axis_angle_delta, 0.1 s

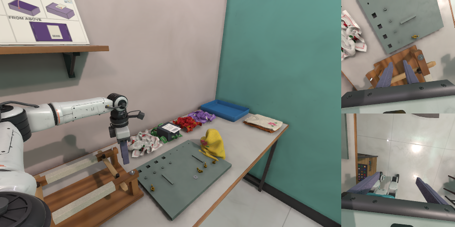R 416 -145 416, 0 0 -100, 0 -100 0, 128. L 346 614 150, 0 -1 -100, -30 -95 1, 35. Base. Head 49 24. Camera 131 69 610, 60 69 -41, 75 -66 0

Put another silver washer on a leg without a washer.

right position: 0.0 0.0 0.0; rotation: 0.48 0.88 0.04 0.1
left position: 4.4 -2.9 -0.5; rotation: 0.05 -0.02 -1.00 4.5
base: 0.0 0.0 0.0
